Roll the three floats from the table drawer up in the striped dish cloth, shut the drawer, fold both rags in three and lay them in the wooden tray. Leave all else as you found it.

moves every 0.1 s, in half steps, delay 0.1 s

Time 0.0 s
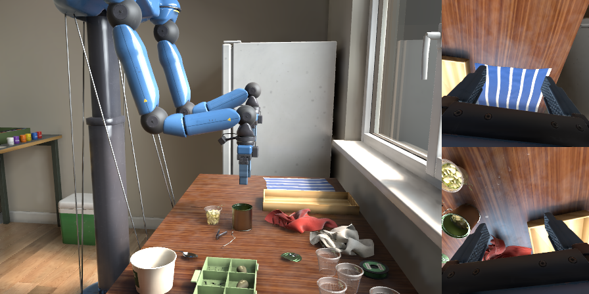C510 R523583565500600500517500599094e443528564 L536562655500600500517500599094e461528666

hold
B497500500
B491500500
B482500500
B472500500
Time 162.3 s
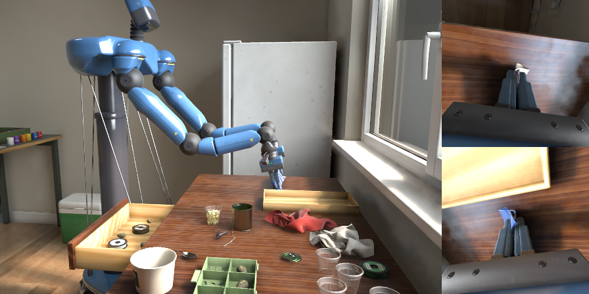C510 R560607623522598497404522517007e468559628 L572606683524597496596476483008e484557714

R477510503504500518500 L475512502503500521500
R479510503504500518500 L476510504503500521500
R479508503504500520500 L476508504504500520500
R480506504504500520500 L478508505504500520500
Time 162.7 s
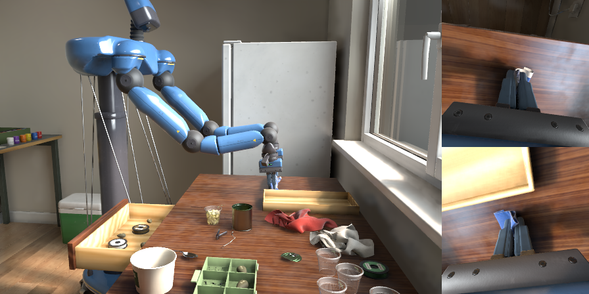C510 R556609624508600499402508517007e471556627 L567609684509600498598491483008e486554713

R482506504502500519500 L480506504503500521500
R482506504501500517500 L482506504502500519500
R484504503503500516500 L484504503503500516500
R487502501504500514500 L486504502503500516500
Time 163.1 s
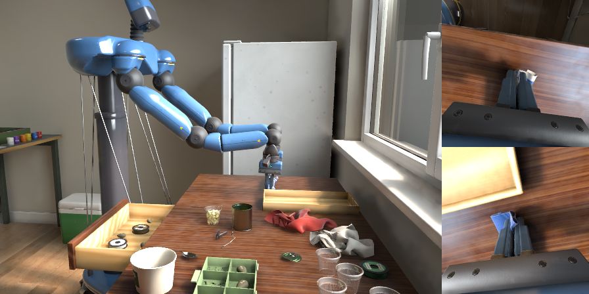C510 R551611625492600502402492517007e477550627 L562611685492600501598508483008e492548712

R489502500503500512500 L489502500503500512500
R492502501501500508500 L492500501501500508500
R494502501501500506500 L494500501501500506500
hold
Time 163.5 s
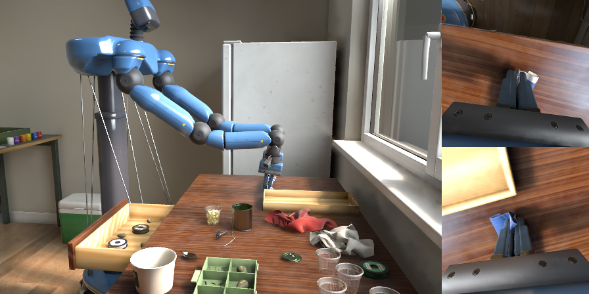C510 R549611625485599503403484517007e479548627 L560612686485599503597516483008e494545711

hold
R500502500
hold
R500500500
R504494498499500494500 L504492500499500494500
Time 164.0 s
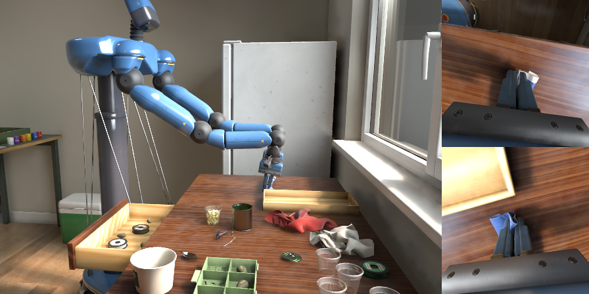C510 R549611625483598503403483517007e479547627 L559612686483599503597517483008e495544711

R508484499498500486500 L510480498499500487500
R514468498497500477500 L516466497497500477500
R523456497496500471500 L524456496495500469500
R531452495494500467500 L531450495494500466500
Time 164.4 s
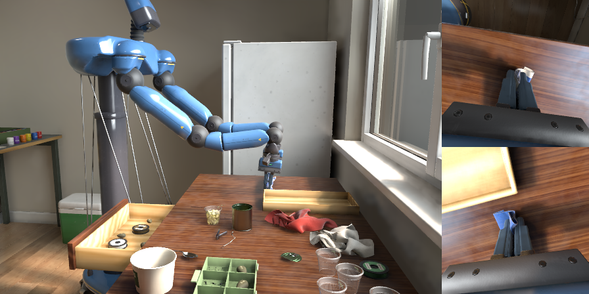C510 R552606624496600501402496518007e473554627 L563606685497600501598504483008e489552712

R537450495494500466500 L539448494495500463500
R545450493493500464500 L548448494495500463500
R551452491493500464500 L555450491493500464500
R559460489494500466500 L565460489495500463500
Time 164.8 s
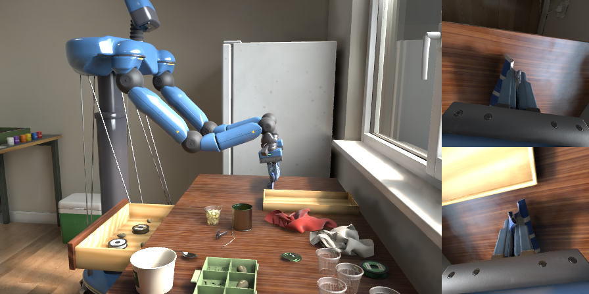C510 R559597623519598497403520517007e470557628 L570596684521598497596479483008e485556713

R567470488495500465500 L569474489495500463500
R577480486495500465500 L573484487494500466500
R581486486494500467500 L576490488495500469500
R569490487495500474500 L563494490497500477500
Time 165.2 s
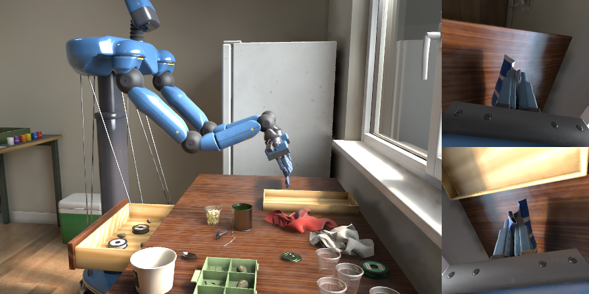C510 R576589620547588492413548516007e472556628 L588589681548587492586451485008e487554713

R549496492496500482500 L543496494497500484500
R524498496498500490500 L523496497
L506498499
hold
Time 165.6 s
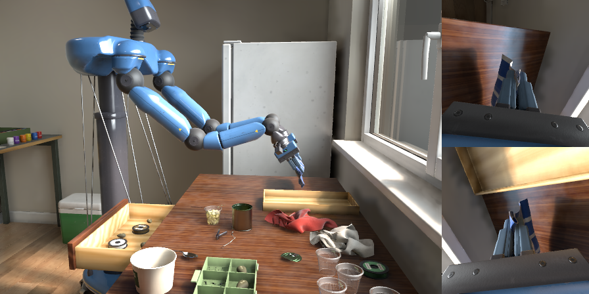C510 R585589619556582490419557514007e473554627 L596589679557582491581443486008e488552712

hold
hold
hold
hold
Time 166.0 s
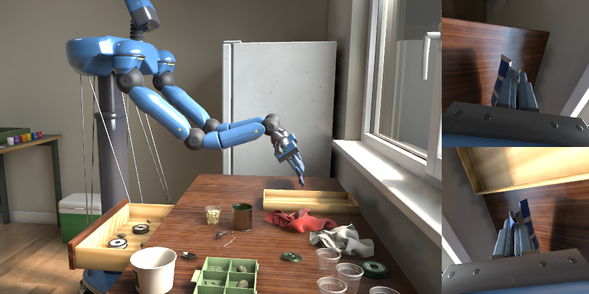C510 R585589619556582490419557514007e473554627 L596589679556582491581443486008e488552712

hold
hold
hold
hold
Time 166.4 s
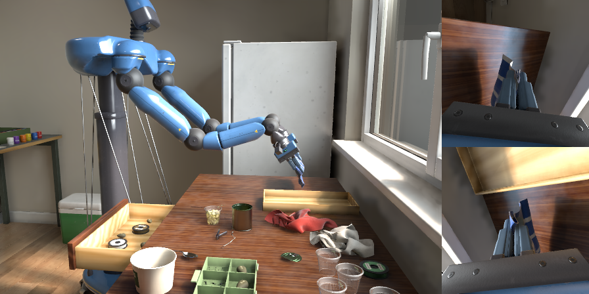C510 R585589619556582490419557514007e473554627 L596589679556582491581443486008e488552712

hold
hold
hold
hold
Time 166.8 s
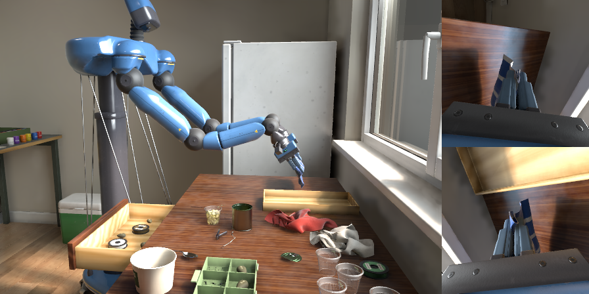C510 R585589619556582490419557514007e473554627 L596589679556582491581443486008e488552712

hold
R490512502 L490512502
R479524503501500502500 L480524504
R469528505502500504500 L471526504499500503500
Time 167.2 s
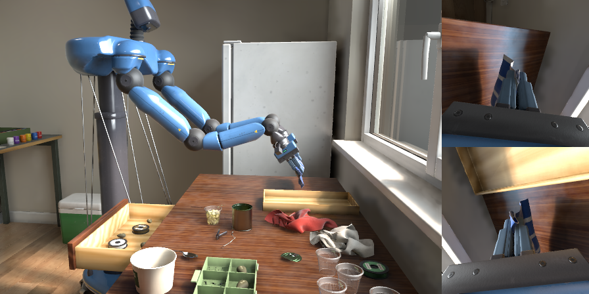C510 R584591619556582491419557514007e471556628 L594591680556582491581443486008e486555713

R466524506500500504500 L467524506501500506500
R459524507501500508500 L464522507501500508500
R457520506502500510500 L459518507501500508500
R459516505501500513500 L457516506503500512500
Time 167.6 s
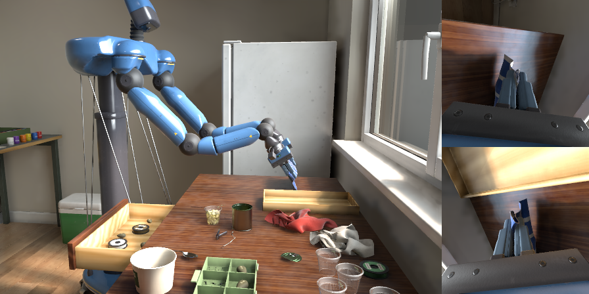C510 R576596620552585491416553515007e466561628 L587596681552585491583447485008e481560714

R459514507502500514500 L458516508502500514500
R462512508502500514500 L459514507503500516500
R467510506502500514500 L464512507503500516500
R482506504502500510500 L479506503502500510500
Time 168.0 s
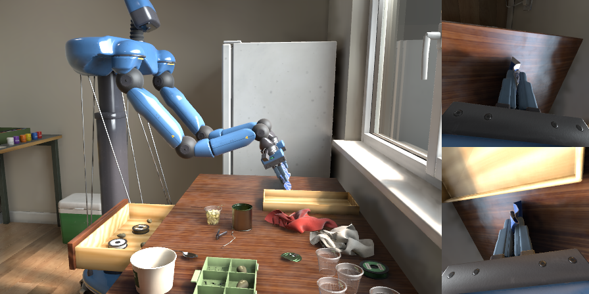C510 R568599622544589492412545515007e464563628 L579599682544589492588455484008e479562715

hold
hold
R499498498
L498498501
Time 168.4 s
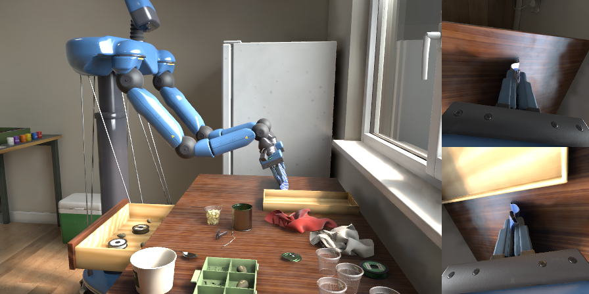C510 R565600622540591493410541516007e464563628 L576600683540591493590459484008e479562715

hold
hold
R488502503502500504500 L492502501500500504500
R476506504502500510500 L482504504501500508500
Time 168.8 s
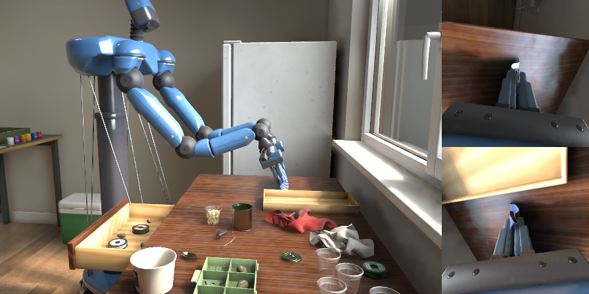C510 R565600622540591493410541516007e464563628 L576600683540591493590459484008e479562715

R467510506502500514500 L472506506503500512500
R461512506502500519500 L464510507503500516500
R459514507503500521500 L463514505502500519500
R463516505504500520500 L466514506502500519500
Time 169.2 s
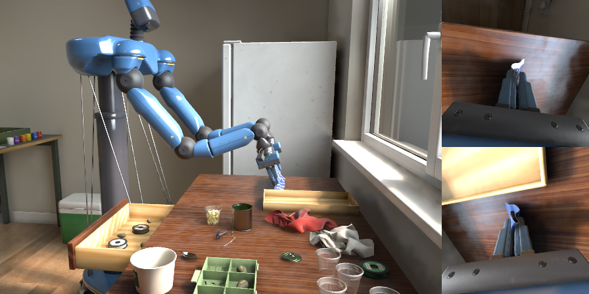C510 R557602623529596495406529517007e463564628 L569602684531595495594469483008e478562715

R469518505504500520500 L467516506504500520500
R474516505503500523500 L467518506505500522500
R476514504503500523500 L472518506503500523500
R477514503504500520500 L476516504503500523500
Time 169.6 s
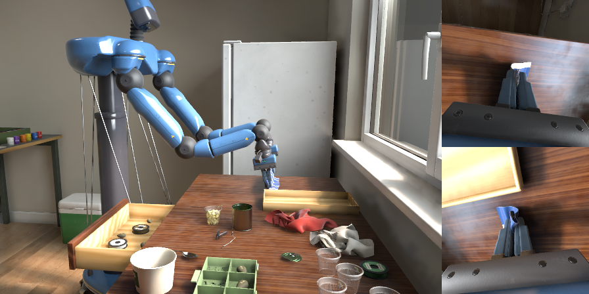C510 R552606625515599498403515517007e464563628 L563605685517598497597482483008e479562715

R481514502504500520500 L479514503503500523500
R484512503503500521500 L482514504503500523500
R484512503503500521500 L485512505503500521500
R486512504504500518500 L484512503504500520500
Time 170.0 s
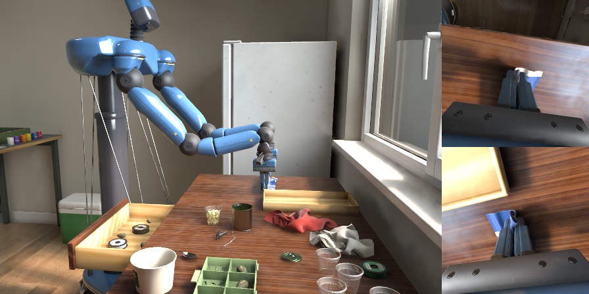C510 R547609625499600500402499517007e468559628 L558609686500600500598500483007e483558714

R490508502503500516500 L490510502504500518500
R494504501501500513500 L494506501501500513500
L498502501501500506500
R498502501501500502500 L498500501
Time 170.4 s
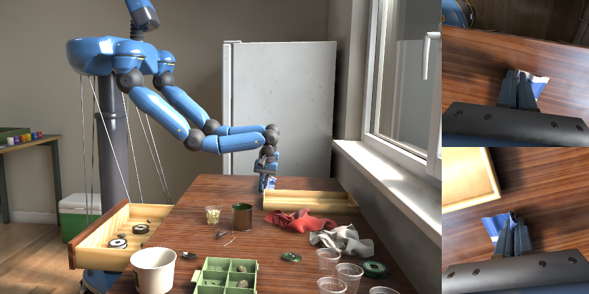C510 R545611626487599502402487517007e473555627 L556611686487599502598513483007e488553713

hold
R499500498
hold
hold
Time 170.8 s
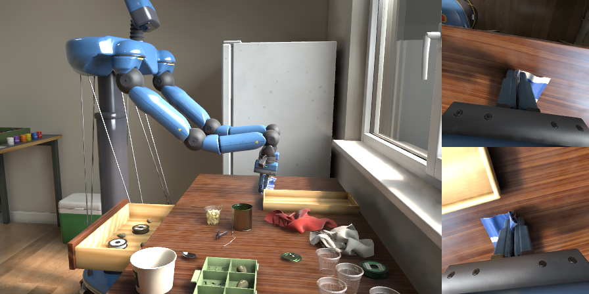C510 R545611626486599503402486517007e473554627 L556611687486599502598514483007e488552713

hold
R504498500500500500507 L504498498500500500510
R508496499500500500523 L508494499500500500523
R513494499499500498500 L513492499501500497500
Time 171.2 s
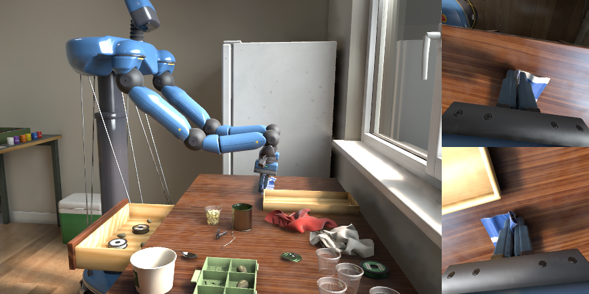C510 R545611626486599503403486517007e473554627 L556611686487599502598514483007e489552713

R516492497500500496500 L516492497
L510494498499500498500
R504496498499500498514 L504496498499500498514
R506494499499500498500 L506494499499500498500
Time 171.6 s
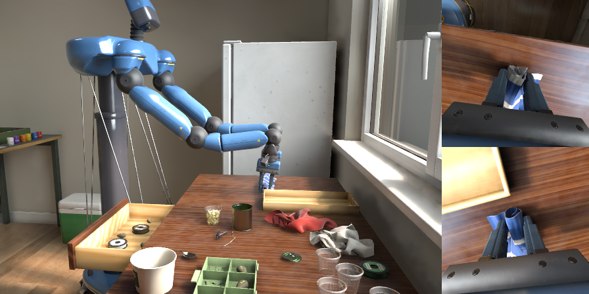C510 R548610625488599503402488517030e475552627 L559610686488599502598512483030e491549712

R514488498498500496500 L514488498498500496500
R518486496500500496500 L518486496500500496500
R521486497500500496500 L520486496500500496500
R520492496498500496500 L520492496499500494500
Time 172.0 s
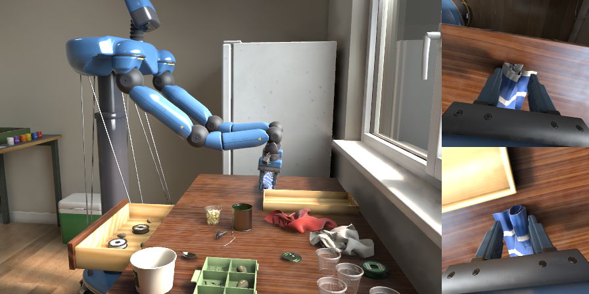C510 R551607625491600502402491517044e477550627 L562608685491600502598510483044e493547711

R518498496498500496503 L519498498
R519502498499500494500 L517504499498500496500
R516508497499500494500 L516508497498500495500
R516510497 L515510495499500494500
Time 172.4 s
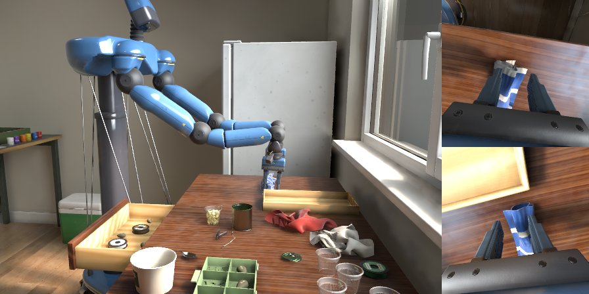C510 R556608624494600502402494518047e479547627 L566608685494600501598506483044e494544711

R513510499498500496500 L514508496500500496500
R508504499 L508506499
hold
hold
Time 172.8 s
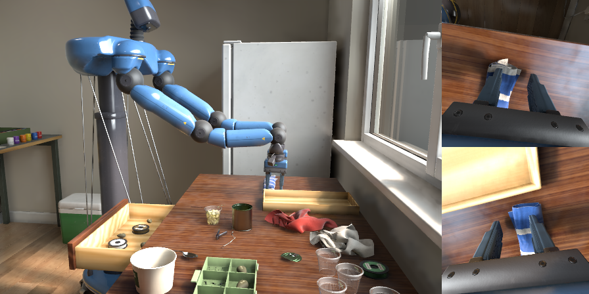C510 R558609623496600501402496518047e480545627 L568610684496600501598504483044e496542711

R498500501
hold
hold
hold
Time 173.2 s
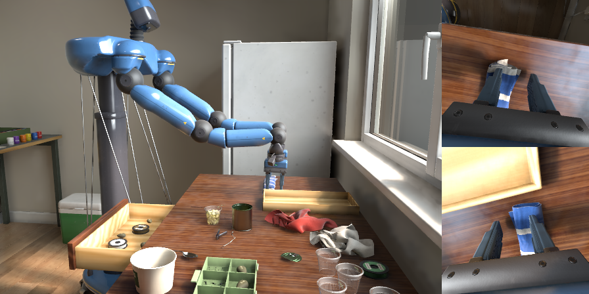C510 R558609623497600501402496518047e480545627 L568609684497600501598504483044e496542711

hold
R498488501500500496500 L498488501498500496500
R496472500500500491500 L498472501498500490500
R494458501498500486500 L494458501497500484500
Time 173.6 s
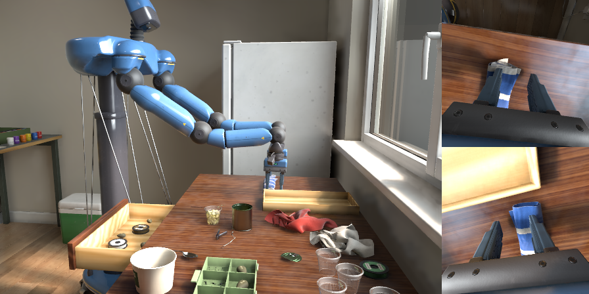C510 R558608624499600501402499518047e479547627 L568608684499600500598501483044e495544711

R492448501496500480494 L487446501497500479500
R484450503495500474500 L481444506496500476500
R474456501495500469500 L473448512495500469500
R464464498494500467500 L462452519494500466500
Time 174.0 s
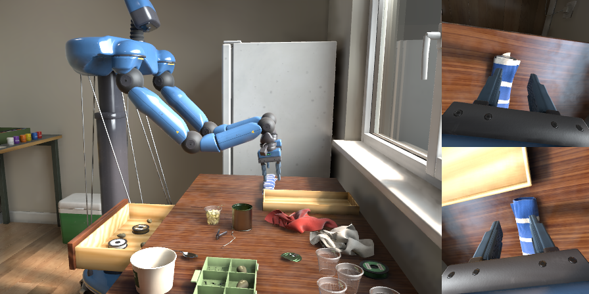C510 R555597624516599498403516517047e470557628 L565596685516599497597484483044e485556714

R456468495493500464500 L452456525494500466500
R448470492493500464494 L447458528494500467500
R443474490493500464500 L447462528495500469500
R441480489494500466494 L447466528498500475500
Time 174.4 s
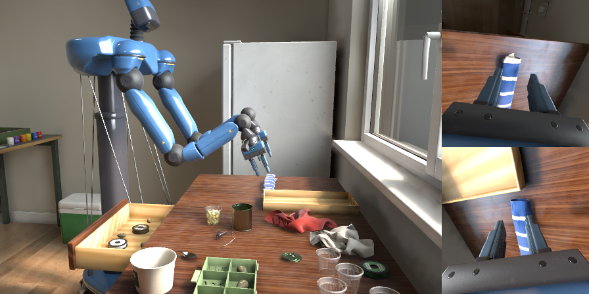C510 R545590623542590493411543516035e452572629 L555586691541591492590458484044e468571719

R439484490494500467500 L447470528497500479500
R434486490495500469494 L449474527496500482500
R431488491496500471500 L452478525498498486500
R427488493495500474494 L462484519500498489500
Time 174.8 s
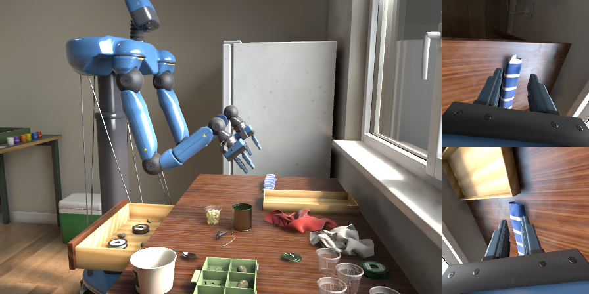C510 R528586620565575489426566513023e421582629 L542579697556582490581443486044e450579726

R424490492495498474500 L474490511499500494500
R419490490496498476494 L487496506
R415490490496500476500
R413492490497500477497
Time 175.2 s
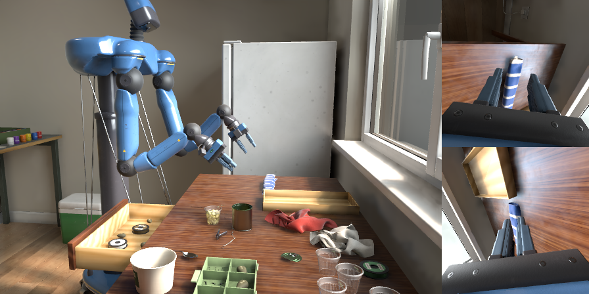C510 R512583619577563488438578510011e400584630 L538578699558581490579441486044e446581728

R414494492497498479500
R422494493496498482497
R436496493498500486500
R454498494498500490500
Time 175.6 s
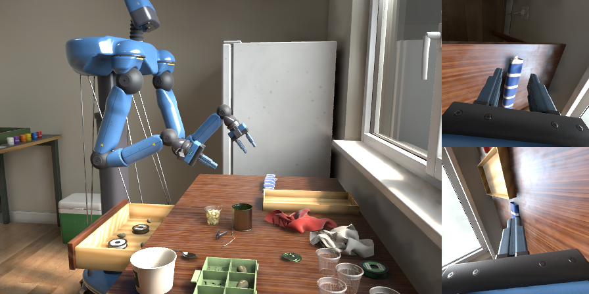C510 R493582617586549487451587508000e366574636 L538578699558581490580441486044e446580728

R468500497499500494500
R484502498
hold
R500500500
